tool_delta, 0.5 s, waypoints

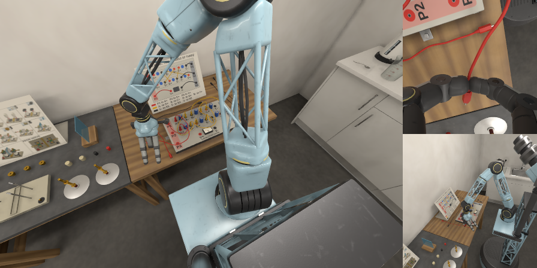R -245 669 405, 1 100 -6, 13 -6 -99, 0, tips 0 -13 159, 30 126 156, 0 7 161, -30 119 162. Base. Camera 789, 0 83 56, 100 0 0

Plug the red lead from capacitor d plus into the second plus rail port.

R555442383513553442500t500508496i500502498m500487492r500507493 B500500500
